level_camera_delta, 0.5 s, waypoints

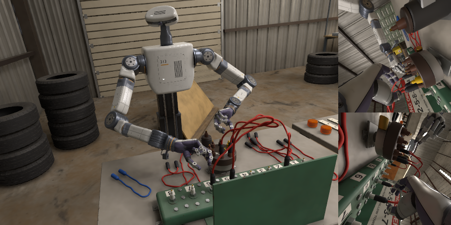R 86 525 740, 44 32 -84, 90 -11 43, 33, tips 15 23 124, 24 71 125, 6 70 125, -10 40 66, -21 39 59. L 227 494 955, 14 20 -97, 98 11 16, 24, tips 15 -27 125, 24 -67 125, 6 -66 125, -10 -40 66, -22 -39 59. Base. Camera 674, -3 37 93, 100 9 0

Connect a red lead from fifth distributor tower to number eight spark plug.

R459510546538503513501t499500500i500500500m500500500r500500500l500500500 L470472547528502503501t500500500i499500500m500500500r500500499l500500499 B500500500
